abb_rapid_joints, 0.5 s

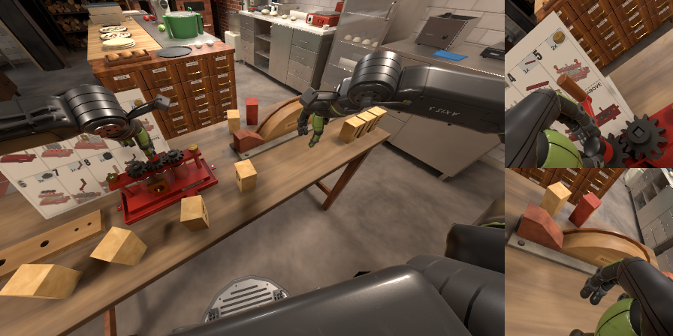R joints 123 69 -107 126 -104 74 -121, 440 -266 1007, 0 0 -100, 100 0 0, 38, tips 15 20 125, 24 73 125, 7 73 125, -10 40 66, -22 39 59. L joints 112 45 -106 112 64 -80 90, 521 193 977, 5 -1 -100, -94 -33 -4, 15, tips 14 -30 124, 24 -60 125, 6 -59 125, -10 -43 56, -22 -42 51. Torso joints 353. Base. Camera 98 -18 1318, 64 -15 -76, -23 -97 0
T_ROB_R: MoveAbsJ [122.7,69.5,-107.5,125.9,-104.3,73.5,-121.5], vmax, fine, tool0;
T_ROB_R: g_MoveTo 37.7;
T_ROB_R: Set_thumb [15.1,20.4,124.7];
T_ROB_R: Set_index [23.7,73.0,125.2];
T_ROB_R: Set_middle [6.5,73.2,124.8];
T_ROB_R: Set_ring [-10.0,40.2,66.0];
T_ROB_R: Set_little [-21.7,39.0,59.4];
T_ROB_L: MoveAbsJ [111.5,44.8,-105.8,112.2,64.3,-80.5,89.9], vmax, fine, tool0;
T_ROB_L: g_MoveTo 15.0;
T_ROB_L: Set_thumb [14.2,-29.6,124.1];
T_ROB_L: Set_index [23.6,-60.4,124.8];
T_ROB_L: Set_middle [6.3,-58.7,125.1];
T_ROB_L: Set_ring [-9.9,-43.4,55.9];
T_ROB_L: Set_little [-21.9,-41.8,50.9];
Set_torso [352.6];
Set_base [0.0,0.0,0.0];

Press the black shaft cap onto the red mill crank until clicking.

T_ROB_R: MoveAbsJ [122.6,69.3,-107.5,125.6,-104.3,73.4,-121.6], vmax, fine, tool0;
T_ROB_R: g_MoveTo 37.8;
T_ROB_R: Set_thumb [15.2,20.3,123.8];
T_ROB_R: Set_index [23.7,73.2,125.2];
T_ROB_R: Set_middle [6.2,72.3,124.4];
T_ROB_R: Set_ring [-10.0,40.4,66.0];
T_ROB_R: Set_little [-21.5,39.1,59.5];
T_ROB_L: MoveAbsJ [109.9,44.8,-106.5,112.4,62.6,-79.6,90.9], vmax, fine, tool0;
T_ROB_L: g_MoveTo 0.2;
T_ROB_L: Set_thumb [16.9,-45.7,119.0];
T_ROB_L: Set_index [22.2,-52.9,122.2];
T_ROB_L: Set_middle [5.6,-49.9,121.4];
T_ROB_L: Set_ring [-10.3,-43.7,55.4];
T_ROB_L: Set_little [-21.5,-41.7,50.9];
